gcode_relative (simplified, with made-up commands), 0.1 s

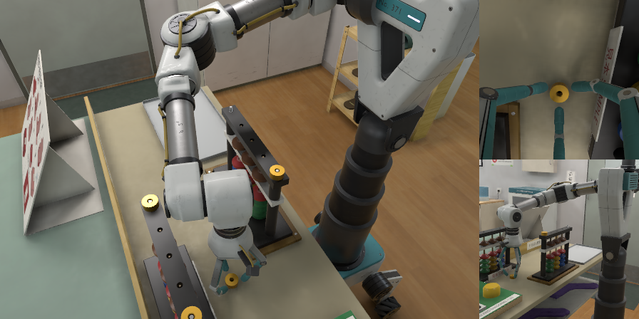R 468 127 23, 0 -1 -100, 90 -43 0, 41, tips 0 -26 200, 24 14 199, -23 13 200. Base. Camera 607 465 765, -30 -63 -71, -91 42 0

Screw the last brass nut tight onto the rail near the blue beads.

G91 G1 X0.0 Y-0.2 Z-0.6 A0.0 B0.0 C0.0 S30.1
M100 (thumb) 0.0 1.8 0.0
M100 (index) -1.3 -1.2 0.0
M100 (middle) 1.4 -0.8 0.0
